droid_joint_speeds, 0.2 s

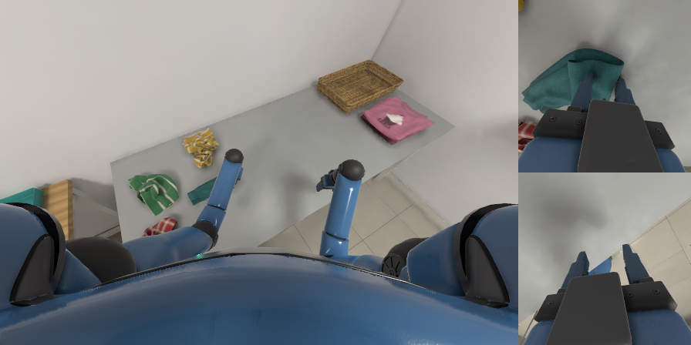R joints 16 -3 122 3 -109 -14, 424 -301 919, 18 0 -98, 0 -100 0, 60. L joints -15 13 84 -12 -98 3, 512 149 822, 4 20 -98, -17 -96 -21, 40. Torso joints 717. Base. Head 0 60. Camera 97 0 1626, 50 0 -87, 0 -100 0

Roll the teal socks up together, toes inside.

[0.00, 0.00, 0.00, 0.00, 0.00, 0.00, 0.36, 0.00, 0.00, -0.03, 0.00, 0.02, 0.01, 0.57, 0.000, 0.000, 0.000, 0.00, 0.00, 0.00]
